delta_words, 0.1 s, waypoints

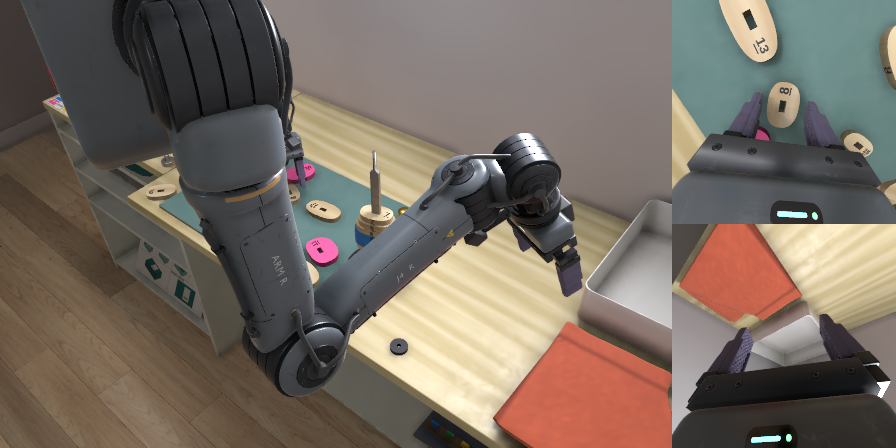R 268 661 648, 32 94 13, -37 0 93, 94. L -182 902 1194, 8 97 -23, -94 0 -33, 59. Base. Camera 948, -5 65 75, 100 7 0

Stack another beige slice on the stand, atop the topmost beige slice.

R down 1 L down 13 near 1 tipaway 0 B500499500
